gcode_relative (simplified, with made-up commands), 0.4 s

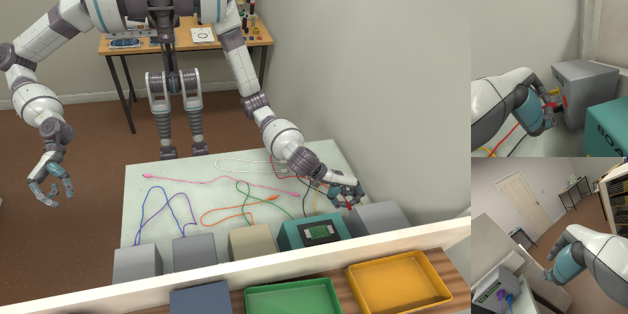R 608 -394 161, 74 51 -44, 57 -82 1, 12, tips 22 35 153, 23 80 155, 8 55 93. L 771 578 81, 47 26 -84, 0 -95 -30, 0, tips 24 -42 133, 27 -69 136, 9 -57 78. Base. Camera 1180 28 943, -63 17 -76, 21 98 4

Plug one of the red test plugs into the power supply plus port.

T1 G91 G1 X0.0 Y0.0 Z0.0 A0.0 B0.0 C0.0 S11.7
T2 G91 G1 X5.4 Y0.0 Z1.3 A0.0 B-1.4 C8.3 S0.0
T2 M100 (thumb) 1.2 0.1 1.0
T2 M100 (middle) 0.0 1.0 0.9
